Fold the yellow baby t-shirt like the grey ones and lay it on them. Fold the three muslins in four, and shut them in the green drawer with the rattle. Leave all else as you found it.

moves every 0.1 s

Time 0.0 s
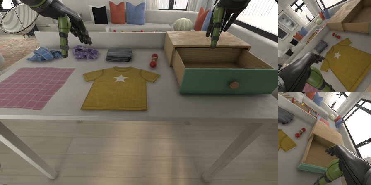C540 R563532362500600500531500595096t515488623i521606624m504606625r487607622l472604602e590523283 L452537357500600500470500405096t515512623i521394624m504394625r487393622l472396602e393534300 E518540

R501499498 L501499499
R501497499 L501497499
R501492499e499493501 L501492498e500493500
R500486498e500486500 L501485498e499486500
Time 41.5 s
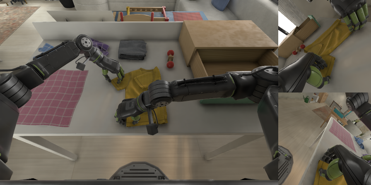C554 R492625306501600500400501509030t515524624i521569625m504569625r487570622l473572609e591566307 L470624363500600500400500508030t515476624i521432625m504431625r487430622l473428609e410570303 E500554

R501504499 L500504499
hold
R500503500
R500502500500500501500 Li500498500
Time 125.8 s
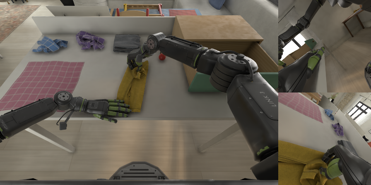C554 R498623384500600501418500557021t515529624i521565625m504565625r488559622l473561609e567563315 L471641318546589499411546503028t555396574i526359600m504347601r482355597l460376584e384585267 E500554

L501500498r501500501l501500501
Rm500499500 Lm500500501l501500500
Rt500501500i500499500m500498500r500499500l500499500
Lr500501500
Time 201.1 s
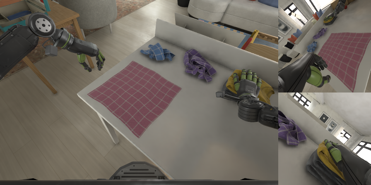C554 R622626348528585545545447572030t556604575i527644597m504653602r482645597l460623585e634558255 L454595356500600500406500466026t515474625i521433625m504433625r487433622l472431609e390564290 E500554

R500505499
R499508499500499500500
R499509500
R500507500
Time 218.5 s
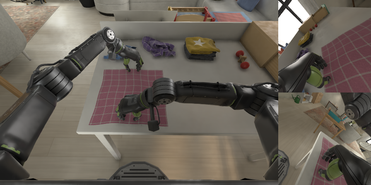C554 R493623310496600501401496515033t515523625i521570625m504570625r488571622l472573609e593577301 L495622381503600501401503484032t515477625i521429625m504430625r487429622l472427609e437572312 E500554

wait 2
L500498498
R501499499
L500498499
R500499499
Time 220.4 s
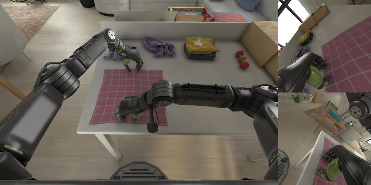C554 R492625309497600501401497515033t515523624i521570625m504570625r488571622l472573609e593579301 L495624384503600501401503484032t515477624i521429625m504430625r487429622l472427609e443571313 E500554

hold
Rt501501500 Lt498499501
hold
Rt501506500i500495500m500495500r500494500l500495500 Lt499496500i500505500m500505500r500506499l500505500
Rt500505500 Lt500494500
Rt500505500i500495500m500495500r500494500l500495500 Li500505500m500505500r500506500l500505500
Rt500505500i500495500m500495500r500494500l500495500 Lt500495500i500505500m500505500r500505500l500506500
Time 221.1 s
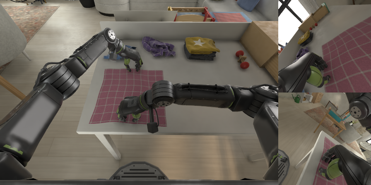C554 R492625309497600501401497515025t515527624i521566625m504566625r488566622l472569609e593579301 L495624384503600501401503484025t515474625i521434625m504434625r487435621l472431609e443571313 E500554

Ri500495500m500495500r500494500l500495500 Lt500495500i500505500m500505500r500505500l500506500
Rt500505500i500495500m499495500r500494500l500494500 Lt500494500i500506500m500505500r500505500l500506500
Rt500505500i500495500m499495500r500494500l500494500 Lt500494500i500506500m500505500r500505500l501506500
Rt500505500i500494500m500495500r500494500l501494500 L499502498t500494500i500506500m500505500r500505500l501506500
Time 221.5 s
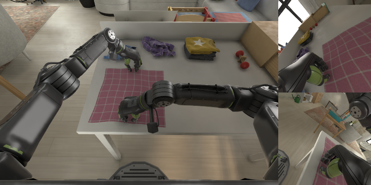C554 R492625309497600501401496515012t514532625i521559626m504559625r488558622l472561609e593579301 L495624384503600501401503484013t515469625i521441626m504441625r487441622l472440609e443571313 E500554

Rt501505500i500494500m500495500r500494500l501494500 Lt500493500i500506500m500505500r500505500l500506500
Rt501505500i500494500m500494500r500494500l500494500 Lt500493500i500506500m500505500r500505500l500506500
Rt500505500i500494500m500494500r500494499l500494500 Lt500492499i500506499m500506500r500505500l500506500
Rt500505500i500494499m500494500r500495499l500494500 Lt500492499i500507498m500506499r500505500l500506500
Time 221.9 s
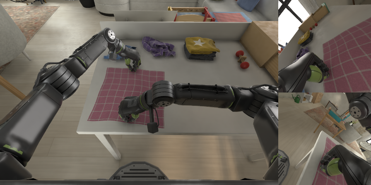C554 R492625309497600501401496515001t515537625i521553626m504553626r487551622l472555610e593579301 L495624384503600501401503484001t515463625i521447626m504446626r487447622l472446610e443571313 E500554

R500502499t500506500i500494499m500494500l500495500 Lt500492500m500506500r500505500
Rt500506500 Li500504499
Rt500507499 Li500501500m500501500
R500502500t501508497m501497498 Lt502482494i499509497m501505498
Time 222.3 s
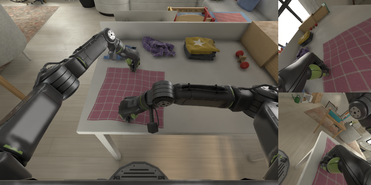C554 R492625309496600501401496515000t514540626i522550625m504548626r487547621l472549610e593579301 L495624384503600501401504484000t514459626i522449626m503452626r487452622l472451610e443571313 E500554

Rt503521491i498490496m501494496 Lt504466485i497518492m501509495
R500501500t505535481i497481491m501490494 Lt507453472i496526486m502514492
Rt507543472i497474486m501487492 Lt508453471i495527485
Ri497474486 Lt508458473
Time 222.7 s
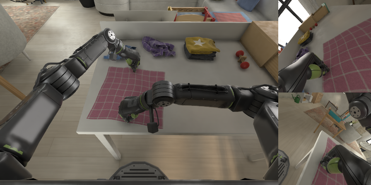C554 R492625309496600501401496515000t515546623i522551626m506547625r487547621l472549610e593579301 L495624384504600501401504484000t514449623i523451625m503454625r487453622l472451610e443571313 E500554

R500501498t507539474
Lt508461474
hold
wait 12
R500495499 L498495498
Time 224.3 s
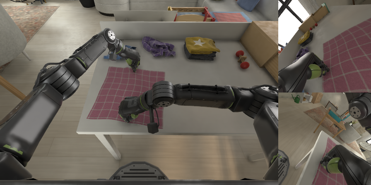C554 R493625309496600501401496515000t514547623i522551626m505547625r487547621l472549610e593579301 L495624384504600501401504484000t514447623i522450625m503454625r487453622l472451610e443571313 E500554

R499489499 L497489498
R497480499 L494480498
R495475499 L493475497
R492474499 L490474497
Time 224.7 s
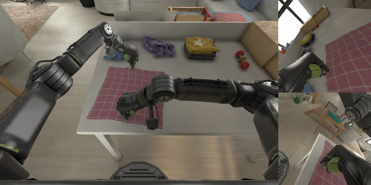C554 R491617309496600501401496515000t514547623i522551626m505547625r487547621l472549610e592576303 L492616383503600501401503484000t514447623i522450626m503454625r487453622l472451610e438569313 E500554

R490475499500500499500t501496501i500499500m499504500r500504500l501504500 L489476497499500501500t501510501i499499500m500495500r500496500l500496500
R488477499499500498500t500495501i500501500 L486477498t500510501
R486477499t500498500i500499500 L485476499500500501500i499500500m500496501
R484478499500500499500t501509496i499493497m500499499 L484477499500500501500t500495497i500508498m500499501
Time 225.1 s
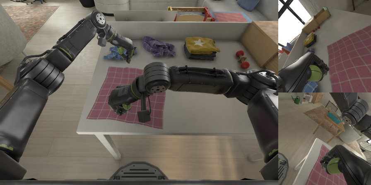C554 R487608309498600500401498515000t514544623i522553626m504550625r487551621l473552610e586571308 L487608383502600500401502484000t514452622i522447626m504453624r487449622l472448610e433565313 E500554

R483478499500500499500t501508497i499494498m500499500 L484478498499500502500t499498498i500506498m500498501
R483478499500500498500t500501499i500498499m500500501 L483478498t499503500i500502499m499497501
R484478499 L484477499
R484478499 L484477499t498503500
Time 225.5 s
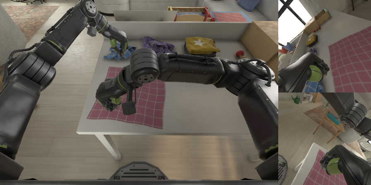C554 R479598309501600500401501515000t514544623i522552626m504550626r487551621l473553610e577565312 L479597383500600500401500484000t515452621i524448626m503454623r487449622l472448610e430561313 E500554

R485478499 L485478499m499496502
R486477499 L485477499
R486477499 L485477499i500501500
R485477499m500500499 L485477498
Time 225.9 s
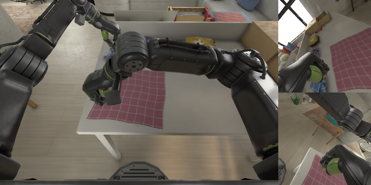C554 R473590309500600500401500515000t514544623i522552626m504550626r487551621l473553610e569559315 L473589383500600500401500484000t514452621i524448626m503453624r487449622l472448610e427556313 E500554

R485479499e483484504 L486478498t498503500
R488482499 L489482499
R492487499 L492487499
R497493499 L497493498
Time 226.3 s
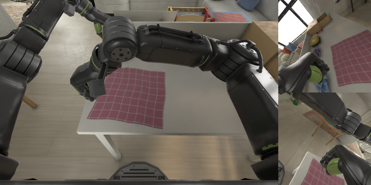C554 R467582309500600500401500515000t514544623i522552626m504550625r487551621l473553610e563553316 L468582383501600500401501484000t514453620i524448626m503453624r487449622l472448610e425552313 E500554

Rm500499500 L500496498
hold
hold
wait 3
R502499499 L502500498
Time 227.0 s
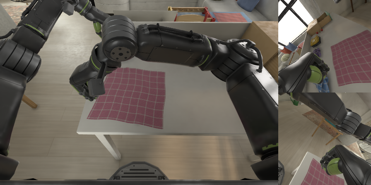C554 R467582309500600500401500515000t514544623i522552626m503550625r487551621l473553610e563553316 L468581383500600500401500484000t514454620i524448626m503451625r487449622l472448610e425552313 E500554

hold
hold
Li499501500
Lt499501501
R503501499t500499500i500500501m500502500r500503501l499503500 L504501499t499504502i500499500m500497501r500498500l500497500
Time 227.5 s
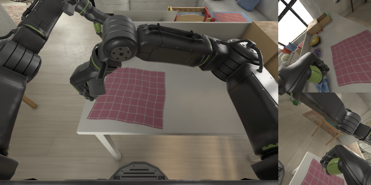C554 R467582309500600500401500515000t514544623i523552626m503550625r487551621l473553610e563553316 L468581383500600500401500484000t513454621i523449626m502450625r487449622l472447610e425552313 E500554

R507504499t500487502i500511502m500513502r500511501l498511501 L510504498t498516503i501488503m499487502r500487501l499488501e503499501
R512509500t500474501i501522501m500523501r500521501l499521501 L518510498t499528502i501475502m498475502r500476501l499479501
R517513500t500472500i500523500m501524500r500523500l500523500 L524514498t500528501i501473501m500475500r501481500l500477500
R519517501500499501500t500482500i499518499m501515499l501514499 L528518497t501518500i499482499m501483499r500484499l501485499
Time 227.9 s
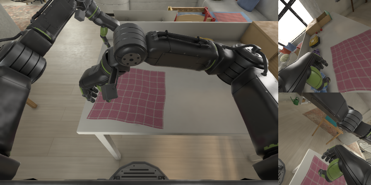C554 R473587310500600500401500515041t514518624i523574627m504574626r487574622l472576610e568556315 L476587383500600499401500484043t512483623i524425628m502424627r488427622l471424610e427553314 E500554

R518519501i498509499m500509500r500509499l501509498 L527519497t501508500i498492498m502493498r500492499l502491499
R517519501i499503499m500504500 L525520497t501502500l501496499
R515520500 L523521498501499500500
R514522500t501501500l500501500 L521522498t501499500i499500499m501500500
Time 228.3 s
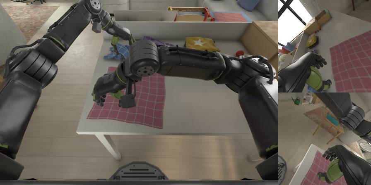C554 R479596310499600500401499514051t514514624i522580626m504579626r487580621l472581609e576562313 L486596382500600500401500484051t513487623i522420626m503421625r487420622l472418609e431559314 E500554

R513522500 L519522498
R512523500500499500500 L518522498t501500501
R511524499 L516523498t501500501
R510524499 L514524498
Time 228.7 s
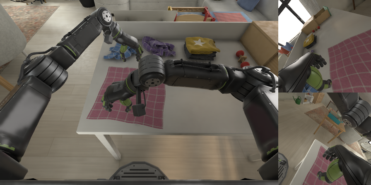C554 R484605311499600500401499513050t515514624i522580626m504579626r487580621l472582609e582569309 L493605382500600500401500483051t514486624i521421626m504421625r487420622l472418609e437564314 E500554

R509525499 L512524498t501499500
R508526500 L510525498
R507527499 L509526498
R506526499e508510493 L507523498
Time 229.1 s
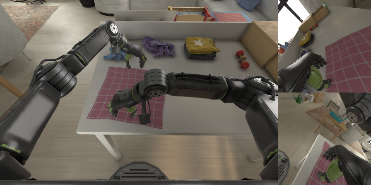C554 R487617311500600500401500513050t515514624i522580626m504579626r487580621l472582609e586575306 L497617382500600500401500483050t515485624i521421626m504421625r487420622l472418609e441569313 E500554

R504520499 L505518498
R502512499 L502511499
R501505499 L500504499
L500499498
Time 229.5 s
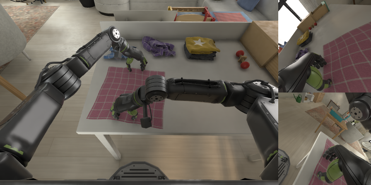C554 R489623311499600500401500514050t515514624i522580626m504579626r487580621l472582609e588577304 L499622382500600500401500483050t515485624i521421626m504421625r487420622l472418609e444571313 E500554

hold
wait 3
R499499499
R498498499 L499498499
hold
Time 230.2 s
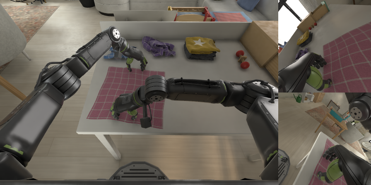C554 R488623311499600500401500513050t515514624i522580626m504579626r487580621l472582609e587577304 L499622382500600500401500483050t515485624i521421626m504421625r487420622l472418609e444571313 E500554

hold
hold
R500503499 L500502498
R500508499 L500507498
R500510500 L499509498
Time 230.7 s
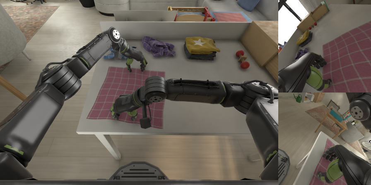C554 R488625311500600500401500513050t515514624i522580626m504579626r487580621l472582609e587578304 L499624382500600500401500483050t515485624i521421626m504421625r487420622l472418609e444571313 E500554

R500507500 L499507498
R500506499 L499506498
hold
R501504500i499500500 Li500499500
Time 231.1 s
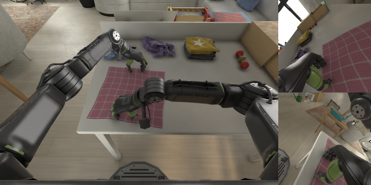C554 R488625312500600500401500513051t515513624i522579626m504579625r487580621l472582609e587579305 L499624383501600501401501483049t515486624i521421625m504421625r487420622l472418609e445572314 E500554

hold
R501503500500500501500 L498505498m500499500
Rt500501501
L499504498m500498501
hold
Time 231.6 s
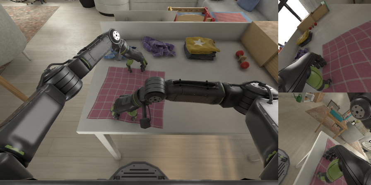C554 R488625312500600500401500513051t516514625i521580626m504579626r487580621l472582609e587579304 L499624383501600500401501483050t515486624i521421625m504421625r487420622l472418609e445572313 E500554

Lt501500501
Rt499501500
hold
hold
R500503499500500500500t499501500 Li500499501
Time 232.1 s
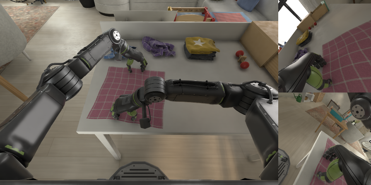C554 R488625312500600500401500513051t515514625i521580626m504579626r487580621l472582609e587579305 L499624383500600501401501483050t515485625i521421625m504421625r487420622l472418609e445572313 E500554

R500503500500500499500
R500503500500500499500 Lm500498501
hold
Li500498500
Ri501500500 Lt501501499
hold
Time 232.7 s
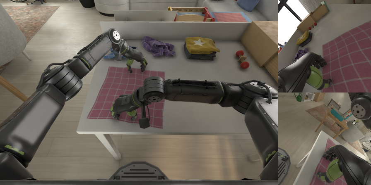C554 R488625312501600500401501513050t515514625i521579626m504579625r487580621l472582609e587578305 L499624383501600501401501483050t515486625i521421626m504421626r487420622l472418609e445572313 E500554

Lm501498500
Lt499500500
Rt499501499i500500499 Li500498499
hold
Rm499501500 Lm500499500
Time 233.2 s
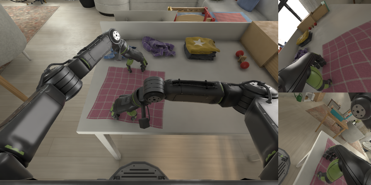C554 R488625312501600500401501513050t515514624i521579625m504579625r487580621l472582609e587578305 L499624383501600500401501483051t515486624i521420625m505420625r487420622l472418609e445572313 E500554

R501503499499500499500
Li500501501m499499501
Ri500500501
Rm500501501 Lt500499500
R501503500500500500500t500500501 Li500501500
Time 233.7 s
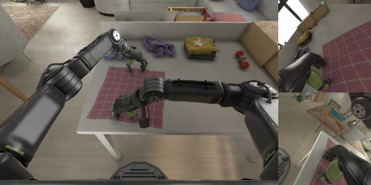C554 R488625311501600499401501513050t514515624i521579625m504579625r487580621l472582609e586578305 L499624383501600500401501483051t515486624i521420625m504420625r487420622l472418609e445572313 E500554

Lm500499501
R501504499t500500501
hold
R500504499t500499500
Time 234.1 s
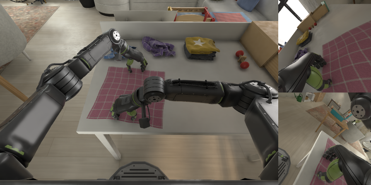C554 R488625312501600500401501513049t515515625i521579626m504579625r487580621l472582609e587578305 L499624383501600501401501483051t515486624i521421625m504420625r487420622l472418609e445572313 E500554

hold
Rt501499500i500501500
R501503499
hold
Rm501502501 Li501500500
hold
R501504499 Lt500499501
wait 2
